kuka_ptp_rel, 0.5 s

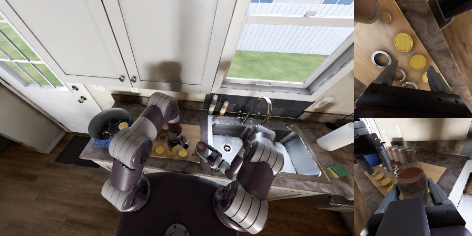R joints 28 73 29 109 -68 -85 -30, 382 -127 115, 68 68 -27, 71 -71 0, 75. L joints -22 35 36 98 -4 11 69, 377 66 111, 0 1 -100, -69 72 1, 75. Torso joints 933. Base. Camera 19 8 893, 62 8 -78, 12 -99 0

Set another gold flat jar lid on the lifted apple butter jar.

R: PTP_REL {A1 -0.14, A2 0.33, A3 0.11, A4 -0.31, A5 -0.14, A6 -0.64, A7 -0.23}
R: GRIP(64.1)
L: PTP_REL {A1 -8.10, A2 8.56, A3 -0.32, A4 -7.86, A5 0.91, A6 -0.65, A7 6.44}
